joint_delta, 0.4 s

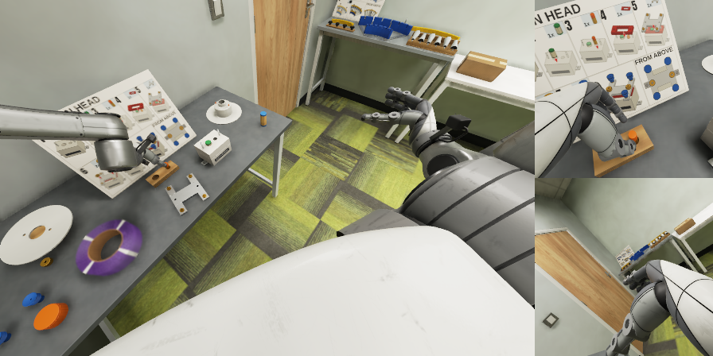R joints 166 89 112 140 -61 -88 -115, 378 -479 326, 94 30 -17, 31 -95 6, 104, tips 9 -10 133, 25 112 135, 7 113 135, -11 113 131. L joints 97 47 -119 96 -135 42 -45, 687 167 73, 15 -31 -94, -90 -44 0, 20, tips 14 -25 134, 17 -76 136, 7 -47 80, -11 -44 71. Torso joints 777. Base. Head -25 57. Camera 119 -31 612, 50 -23 -84, -42 -91 0

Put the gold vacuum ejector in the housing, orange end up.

R500500499500499499500500 L474484508483480507515499t500500500i500500500m500500500r500500500 B500500500
